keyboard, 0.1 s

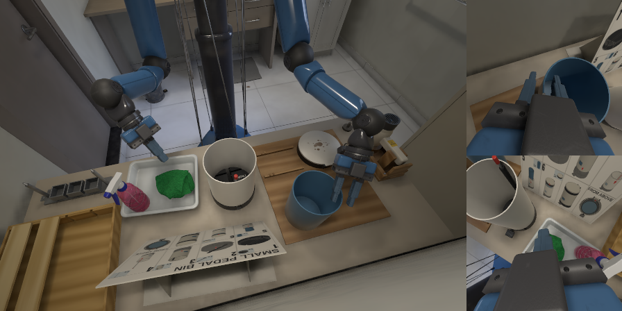R -241 525 353, 47 79 -39, -63 0 -77, 0. L 286 583 231, -25 67 -70, -95 -2 32, 33. Base. Camera 1560, -4 83 56, 100 5 0

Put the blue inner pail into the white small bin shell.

L> x5
